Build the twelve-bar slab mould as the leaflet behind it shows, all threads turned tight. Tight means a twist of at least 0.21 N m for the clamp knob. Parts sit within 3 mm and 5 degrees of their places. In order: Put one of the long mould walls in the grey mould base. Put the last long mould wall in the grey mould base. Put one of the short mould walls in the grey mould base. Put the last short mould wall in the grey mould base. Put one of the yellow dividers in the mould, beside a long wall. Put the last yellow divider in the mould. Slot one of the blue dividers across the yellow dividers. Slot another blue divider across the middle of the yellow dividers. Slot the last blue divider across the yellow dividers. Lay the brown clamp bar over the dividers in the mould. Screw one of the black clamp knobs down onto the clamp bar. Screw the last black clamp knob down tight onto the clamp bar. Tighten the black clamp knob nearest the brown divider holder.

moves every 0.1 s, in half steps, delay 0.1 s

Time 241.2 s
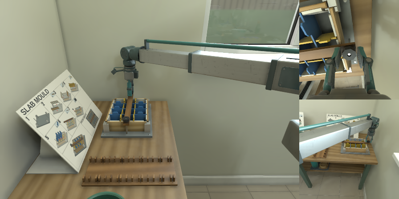C526 R472615509500600500506501600038e491557492

R500500500500538500500
R500500500500584500500
R500500500500622500500
R500500500500642500494
R500500500500650500500
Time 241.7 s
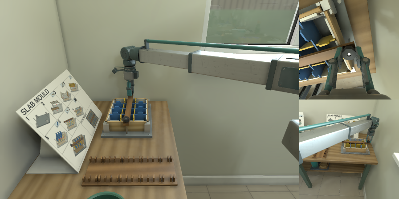C526 R472615509500600500534500594029e491557492

R500500500500654500500
R500500500498654500500
R500500500498654500500
R500500500498654500500
R500500500500656500500
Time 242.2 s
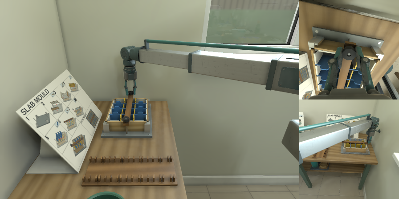C526 R472615508500600500599500514029e491557492

R500500500500656500500
R500500500500656500500
R500500500498656500500
R500500500498654500500
R500500500498654500500
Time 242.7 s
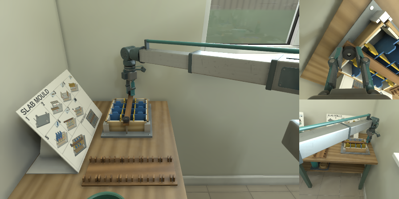C526 R472615508499600500565500424029e491557492

R500500500498650498500
R500500500498624498500
R500500500498590500500
R502500500498552500500
hold
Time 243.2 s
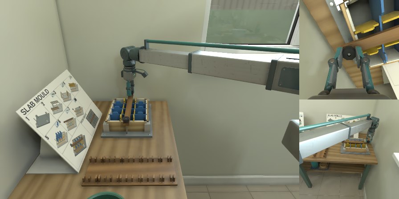C526 R472615509500600500464500407029e491557492

hold
hold
hold
R500500498500496500510
R500500498500490500509
R500500498500466500500
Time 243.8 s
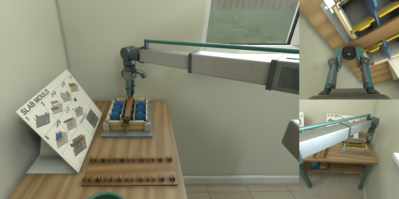C526 R472615509500600500455500411029e491557492

R500500500500438500500
R500500500500402500500
R500500500500374500500
R500500500500356500500
R500500500500350500500
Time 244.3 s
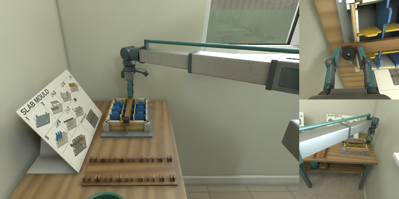C526 R472615508500600500501500400038e491557492

R500500500500348500500
R500500500500346500500
R500500500500346500500
R500500500500346500500
R500500502500348500500
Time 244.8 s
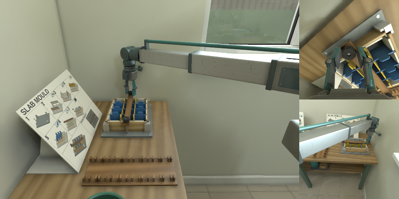C526 R472615508500600500589500455038e491557492

R500500500500348500500
R500500500500346500500
R500500500500346500500
R500500500500346500500
R500500500500348500500
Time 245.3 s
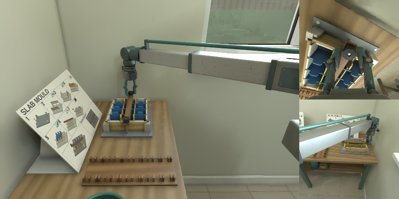C526 R472615508500600500581500559038e491557492

R500500500500346500500
R500500500500352500500
R500500500500378500500
R500500500500412500487
R500500500500452500500
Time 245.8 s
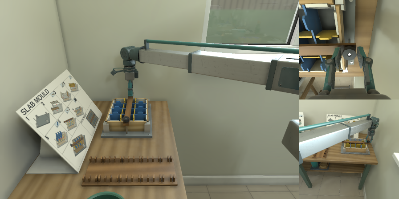C526 R472615508500600500489500599038e491557492

R500500500500486500500
R500500500500526500500
R500500500500560500500
R500500500500596500500
R500500500500622500494
